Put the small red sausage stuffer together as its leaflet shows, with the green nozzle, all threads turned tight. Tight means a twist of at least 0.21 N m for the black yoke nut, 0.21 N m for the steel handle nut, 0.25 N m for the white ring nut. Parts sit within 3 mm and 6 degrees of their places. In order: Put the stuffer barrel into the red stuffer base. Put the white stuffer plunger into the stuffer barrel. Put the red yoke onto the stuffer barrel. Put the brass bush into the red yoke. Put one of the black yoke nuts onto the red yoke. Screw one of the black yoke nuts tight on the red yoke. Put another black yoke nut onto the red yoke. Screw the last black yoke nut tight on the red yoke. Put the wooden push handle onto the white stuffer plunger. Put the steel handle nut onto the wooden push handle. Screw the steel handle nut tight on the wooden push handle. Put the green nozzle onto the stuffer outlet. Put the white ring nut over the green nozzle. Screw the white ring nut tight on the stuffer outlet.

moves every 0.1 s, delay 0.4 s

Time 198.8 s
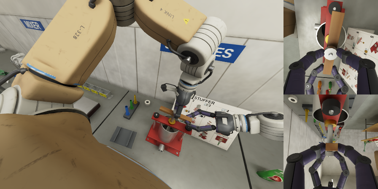C545 R553593308422550538456500410015t500484644i500516646e614534226 L539588316500600500534500594020t500518645i500482646e487493323 E540545

L500497498500507499500
L501497497500507500500
L501498497500508500500i500532482
L501498497500512500500
L501497497500516499500
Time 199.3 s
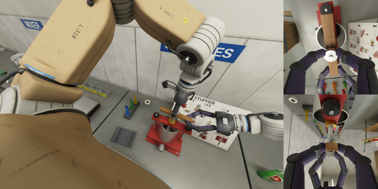C545 R553593308422550538456500410015t500484644i500516646e614534226 L538588316500600500555500584017t500517645i500484645e487492322 E540545

L501497496500515499500
L501497496500512499500
R499499499500500500500 L500499499500497500500
hold
L503498495t500482491i500528484
